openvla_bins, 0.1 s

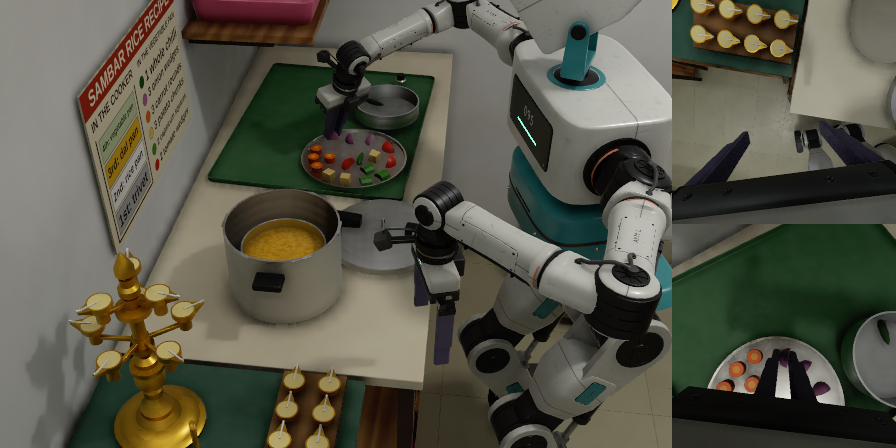R -9 -232 2139, -18 57 80, 80 -38 46, 17. L 161 175 1434, 3 78 62, -16 -61 78, 128. Base. Camera 1190, -3 -78 -62

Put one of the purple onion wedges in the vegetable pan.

139 113 135 129 140 138 29 128 128 128 128 128 128 255 128 128 128
